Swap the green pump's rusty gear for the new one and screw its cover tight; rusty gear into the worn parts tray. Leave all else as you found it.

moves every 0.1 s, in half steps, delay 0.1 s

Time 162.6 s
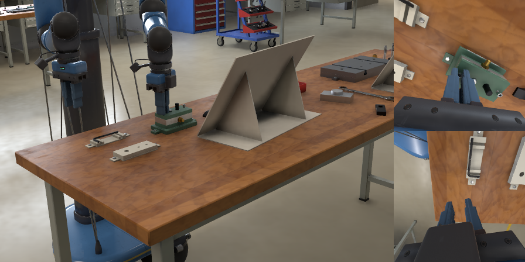C520 R413616622500600500584500446024e383577694 L475632649500600500560500580009e465563728

L500500502500610500500
L500500502500608500500
L500500502500608500500
L501500504500610500500
L501500504500610500500
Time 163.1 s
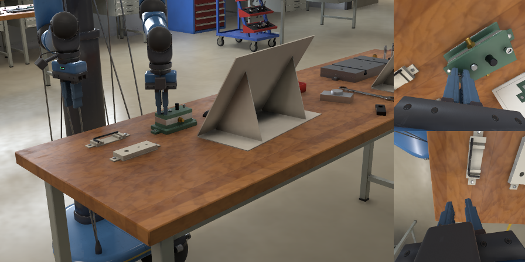C520 R413616622500600500584500446024e383577694 L475632649499600500598501479009e465563728

L503500503500610500500
L502500501500610500500
L502500500500610500500
L500500500500610500500
L498500500500610500500
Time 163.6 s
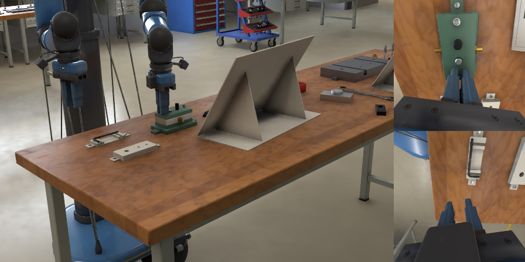C520 R413616622500600500584500446024e384577694 L476632650500600501531501405009e465563728

L498500500500612500500
L498500500500604500500
L499500502498564500500
hold
L500500502500504500500
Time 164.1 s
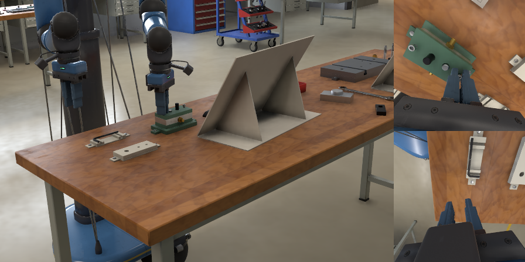C520 R413616622500600500584500446024e383577694 L475632649500600500462500407008e465563728

hold
hold
L500500502500500500510
L500500502500500500508
hold
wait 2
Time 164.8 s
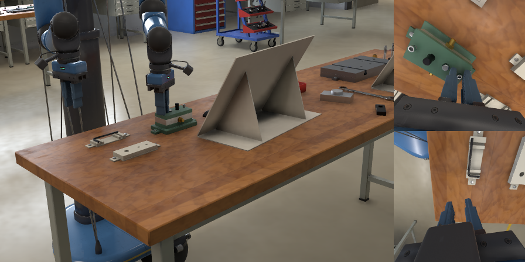C520 R413616622500600500584500446024e383577694 L475632650500600500462500408016e465563728

hold
L500496500
L500472500
L500452500500494500500
L502458501500472500500
